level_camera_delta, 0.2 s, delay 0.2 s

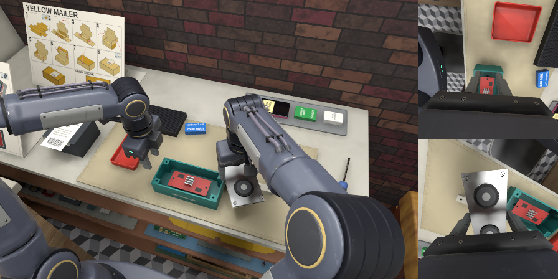R 53 638 388, 0 100 0, -98 0 -20, 80. L -183 626 429, 0 100 0, 32 0 95, 36. Base. Camera 1542, -3 79 61, 100 4 0

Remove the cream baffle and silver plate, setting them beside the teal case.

R529501501500535500490 L584516471500500500500
